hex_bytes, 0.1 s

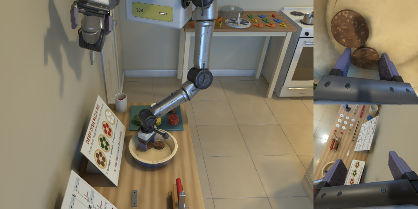R -199 317 828, 4 70 -71, -85 -35 -40, 94. L -37 1019 1021, 0 100 0, -55 0 -84, 61. Base. Camera 1044, 1 60 80, 100 -1 0

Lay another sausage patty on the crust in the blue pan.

80080080080080080000080680C78D80080080058A800800800
